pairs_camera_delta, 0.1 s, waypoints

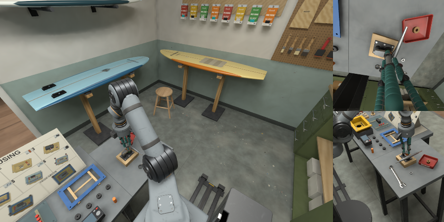R -255 225 904, 0 78 63, -40 -58 71, 25. Base. Camera 853, 0 -78 -63

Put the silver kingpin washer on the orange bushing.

position x=+1 y=+8 z=+7 rotation rx=+0.0 ry=+0.1 rz=+0.0 grip=-12 | base forward=+0 left=+0 turn_left=+0.0
